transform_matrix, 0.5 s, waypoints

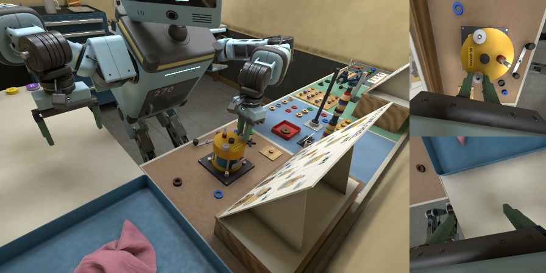R 295 -439 211, 0 0 -100, 0 -100 0, 110. L 513 5 133, 0 0 -100, -98 19 0, 23. Base. Camera 862 -513 577, -57 55 -61, 66 75 6
right matrix: 1.000 -0.001 0.001 0.295 -0.001 -1.000 0.000 -0.439 0.001 0.000 -1.000 0.211; gripper: 0.110
left matrix: -0.189 -0.982 -0.002 0.513 -0.982 0.189 -0.002 0.005 0.003 0.002 -1.000 0.133; gripper: 0.023
base: 0.000 0.000 0.000

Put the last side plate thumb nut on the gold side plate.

left matrix: -0.518 -0.855 -0.008 0.513 -0.855 0.518 0.004 0.005 0.001 0.009 -1.000 0.129; gripper: 0.013
